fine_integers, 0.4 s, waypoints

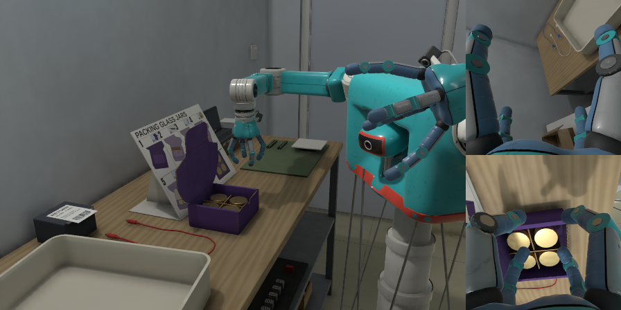R 401 -271 160, -4 -5 -100, -9 99 -5, 55, tips 0 -34 123, 35 0 123, 0 34 124, -34 0 123. L 367 432 446, 89 -27 -37, -39 -86 -32, 126, tips 0 73 123, 73 0 123, 0 -73 123, -73 0 123. Base. Camera 629 925 584, -14 -94 -32, -99 16 -3
40141,-27069,15999,1405,-30915,772,5491,0,-3400,12321,3484,0,12348,0,3431,12362,-3387,0,12317,36680,43187,44640,-24381,8120,-17471,12610,0,7273,12312,7281,0,12308,0,-7280,12308,-7278,0,12309,0,0,0

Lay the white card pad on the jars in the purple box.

32057,-40425,16033,-2446,-30302,1935,5519,0,-3411,12320,3485,0,12347,0,3378,12344,-3420,0,12324,36723,43201,44736,-24371,8114,-17477,12610,0,7274,12311,7281,0,12307,0,-7282,12307,-7282,0,12307,5,-2,0
